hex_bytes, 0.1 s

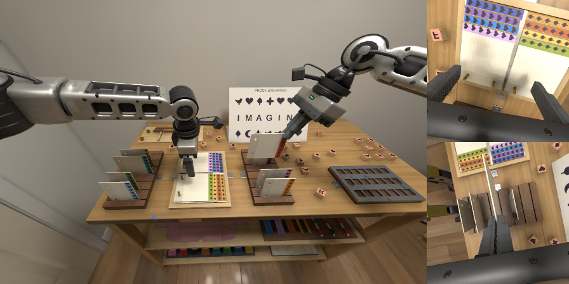R 208 243 321, -41 91 -1, -3 0 100, 1. L -68 346 328, 0 99 15, 2 15 -99, 110. Base. Head -2 40. Camera 431, 0 65 76, 100 0 0

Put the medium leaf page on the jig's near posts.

8D581081A8B780484FFFF82C8BA74C8DF8077FC000800800800800800
